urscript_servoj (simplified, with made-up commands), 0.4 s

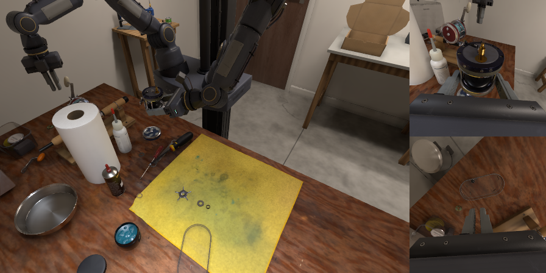R joints 1 40 -2 61 -14 77 -56, 592 -266 137, 3 9 -100, -83 55 3, 9. L joints 26 26 10 115 62 55 42, 459 124 126, 30 -89 -34, -95 -32 0, 69. Torso joints 529. Base. Camera 898 632 594, -60 -41 -69, -56 83 0
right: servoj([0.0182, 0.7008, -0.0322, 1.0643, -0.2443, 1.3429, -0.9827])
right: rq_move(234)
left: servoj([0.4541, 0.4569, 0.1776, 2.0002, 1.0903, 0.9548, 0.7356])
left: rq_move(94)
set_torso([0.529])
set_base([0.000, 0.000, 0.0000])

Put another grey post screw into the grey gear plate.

right: servoj([0.0528, 0.8076, -0.0393, 1.0550, -0.3398, 1.2649, -1.1569])
right: rq_move(233)
left: servoj([0.4554, 0.4561, 0.1779, 2.0008, 1.0912, 0.9576, 0.7343])
left: rq_move(117)
